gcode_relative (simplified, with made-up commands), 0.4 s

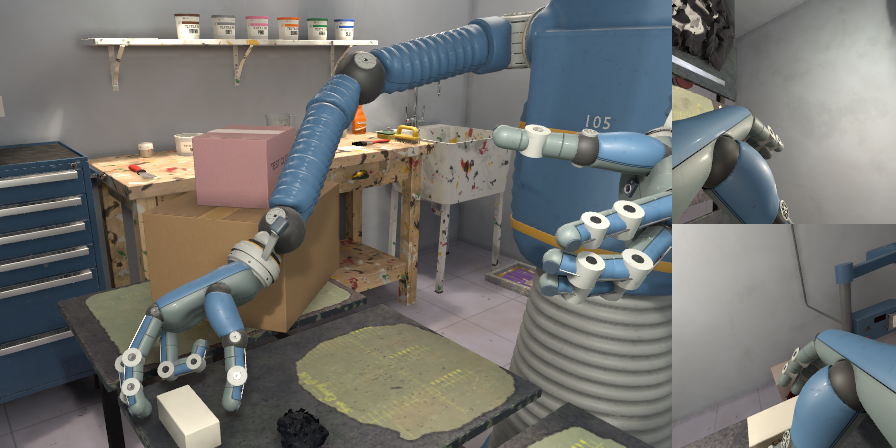R 1000 -95 50, 38 60 -71, 84 -54 0, 102, tips 27 8 198, 42 136 200, 11 136 200, -19 65 103. L 729 262 389, 87 -49 8, -48 -78 40, 154, tips 26 17 196, 37 -167 198, 7 -168 200, -22 -169 194. Camera 1233 585 524, -57 -77 -30, -80 60 0

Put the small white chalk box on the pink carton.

T1 G91 G1 X0.4 Y-0.6 Z0.1 A0.0 B0.0 C0.0 S95.8
T1 M100 (thumb) 0.1 6.7 0.5
T1 M100 (index) -0.1 -1.3 0.0
T1 M100 (middle) 0.0 -0.8 -0.1
T1 M100 (ring) 0.0 0.4 3.3
T2 G91 G1 X0.1 Y0.0 Z0.0
